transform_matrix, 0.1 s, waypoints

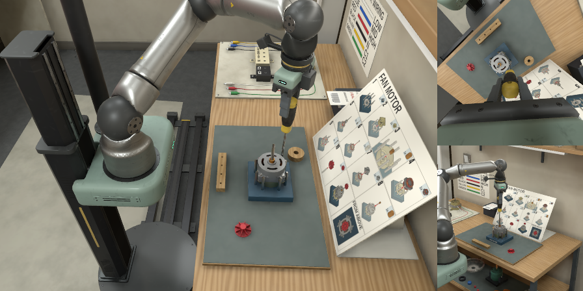R 468 -19 260, -1 2 -100, 54 84 1, 31. Base. Camera 342 -717 802, -5 72 -69, 100 5 -2
matrix: -0.843 0.539 -0.013 0.468 0.538 0.843 0.022 -0.019 0.023 0.011 -1.000 0.260; gripper: 0.031
base: 0.000 0.000 0.000

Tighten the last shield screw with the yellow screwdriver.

matrix: -0.724 0.689 -0.014 0.467 0.689 0.724 0.013 -0.019 0.020 0.000 -1.000 0.258; gripper: 0.022
